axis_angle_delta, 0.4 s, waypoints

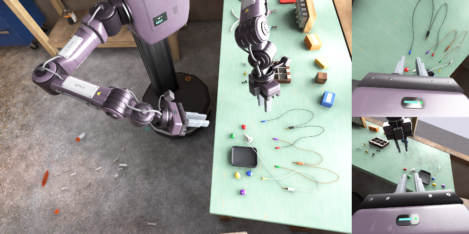R 586 -184 144, 46 77 -45, 89 -36 29, 20. L 656 41 82, 32 -3 -95, 91 -26 31, 29. Camera 868 -389 783, -48 19 -86, 59 79 -15

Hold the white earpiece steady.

right position: 0.0 0.0 0.0; rotation: -0.53 -0.80 0.29 0.1
left position: 1.9 -4.5 -1.3; rotation: 0.34 -0.14 -0.93 32.8
